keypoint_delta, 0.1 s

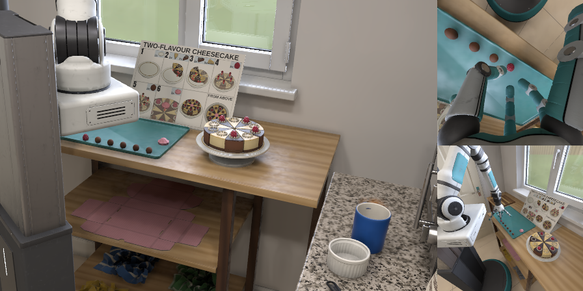R -403 655 1611, 0 100 0, -76 0 65, 32, tips 0 -24 147, 112 -36 129, 14 20 147, -14 19 147, -109 -35 132. Base. Camera 727, 2 41 91, 100 -6 0

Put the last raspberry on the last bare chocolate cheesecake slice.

R500529500496500503503500498t500500500i500500500m500500500r500500500l496498496 B500500500
